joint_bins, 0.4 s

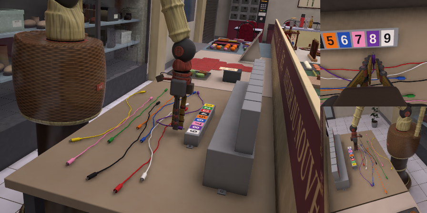R joints 11 38 33 86 1 23 -12, 586 -107 43, -1 0 -100, 0 -100 0, 10. Torso joints 348. Base. Camera 839 -1136 486, -28 90 -34, 94 32 7

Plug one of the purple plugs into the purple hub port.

128 129 128 127 126 127 129 0 128 128 128 128
